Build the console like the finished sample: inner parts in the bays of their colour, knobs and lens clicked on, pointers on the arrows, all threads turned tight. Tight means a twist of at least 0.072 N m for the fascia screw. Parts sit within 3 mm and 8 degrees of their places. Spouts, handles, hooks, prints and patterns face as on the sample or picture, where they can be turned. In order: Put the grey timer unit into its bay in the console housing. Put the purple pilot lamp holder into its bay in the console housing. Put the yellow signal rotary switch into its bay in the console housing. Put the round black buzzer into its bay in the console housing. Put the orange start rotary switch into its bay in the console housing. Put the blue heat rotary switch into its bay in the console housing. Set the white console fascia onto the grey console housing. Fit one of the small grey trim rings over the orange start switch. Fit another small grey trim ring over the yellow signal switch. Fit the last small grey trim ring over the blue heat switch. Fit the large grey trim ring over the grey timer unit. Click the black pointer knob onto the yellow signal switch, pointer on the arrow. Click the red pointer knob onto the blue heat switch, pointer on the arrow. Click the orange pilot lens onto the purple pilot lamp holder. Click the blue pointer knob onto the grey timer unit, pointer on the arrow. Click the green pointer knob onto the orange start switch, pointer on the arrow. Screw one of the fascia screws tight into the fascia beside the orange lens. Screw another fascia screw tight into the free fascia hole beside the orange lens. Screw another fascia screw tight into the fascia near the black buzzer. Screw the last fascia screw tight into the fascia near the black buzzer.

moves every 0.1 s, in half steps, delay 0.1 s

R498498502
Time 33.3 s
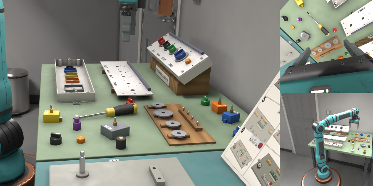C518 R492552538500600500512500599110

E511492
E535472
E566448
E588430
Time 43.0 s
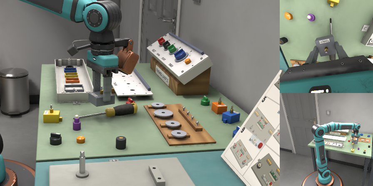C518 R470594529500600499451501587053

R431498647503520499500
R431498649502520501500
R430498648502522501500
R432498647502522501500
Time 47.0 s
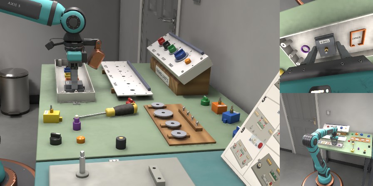C518 R443606590500600500479500598063

R501426488
R506422462
R510432435
R515456399
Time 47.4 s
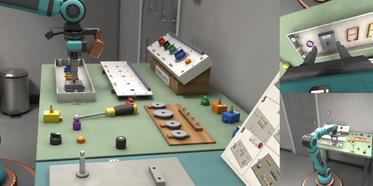C518 R443594586500600500479500598063

R521476374500500500473
R524492356
R526498350
R524500350
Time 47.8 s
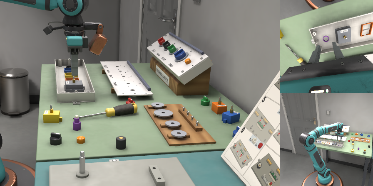C518 R447590564500600501479499598036

R524500350
R524500348
R524500348
R524500350
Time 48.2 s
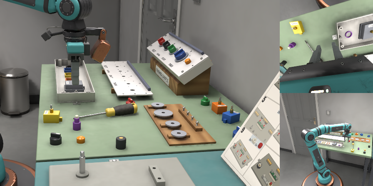C518 R452590538500600501479499598036

R524500356
R522506368
R519512383
R512526413
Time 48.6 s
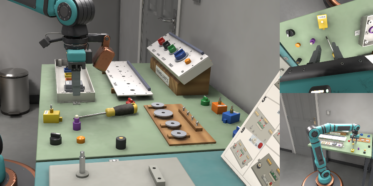C518 R456590514500600501479499598036

R508536440498498500500
R505536468
R501526486
R499514496
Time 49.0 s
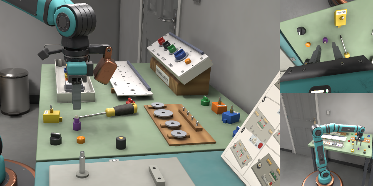C518 R458596503500600501478499598036

hold
hold
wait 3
R499498504
hold
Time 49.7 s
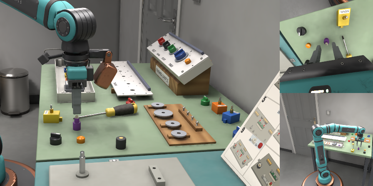C518 R458597503500600500478500598036

hold
hold
R498512502
R498528502
R498544502
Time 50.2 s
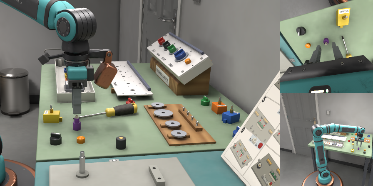C518 R458599503500600500478500598036

R500550500
R498544502
R498532502
R498516502
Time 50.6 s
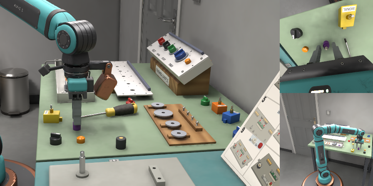C518 R458607503500600500478500598036

hold
hold
R500498502498500500464
hold
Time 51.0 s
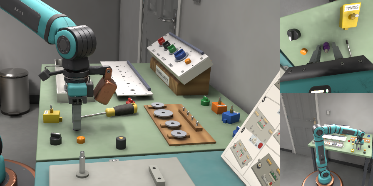C518 R458609503500600500478500598032

hold
hold
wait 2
R498484502
R497466503
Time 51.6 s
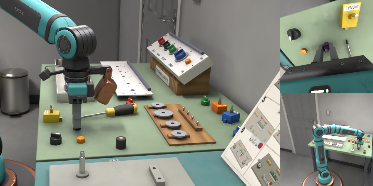C518 R458609503500600500478500598020

R495436513
R494416529500502500500
R489416561
R484436593
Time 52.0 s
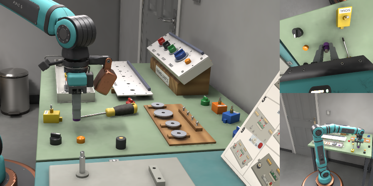C518 R458600505500600500479501598020

R477464626500502500500
R475484648502504500500
R473494658
R472498660502504500500
